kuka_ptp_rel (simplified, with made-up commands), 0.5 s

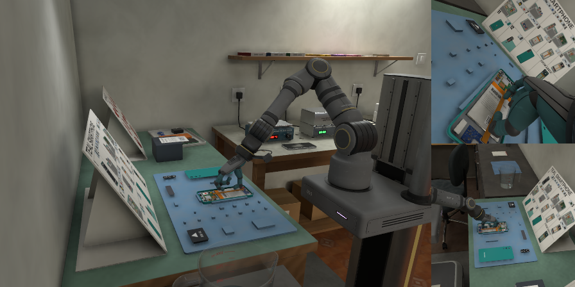R joints 88 43 78 130 -96 25 59, 459 -81 17, 2 1 -100, 100 -1 2, 17, tips 14 19 90, 14 60 91, 5 36 62. Torso joints 520. Base. Camera 804 749 452, -32 -90 -30, -94 33 1

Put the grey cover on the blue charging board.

PTP_REL {A1 0.16, A2 -0.03, A3 -0.02, A4 -0.22, A5 0.65, A6 -0.14, A7 -0.80}
GRIP(22.2)
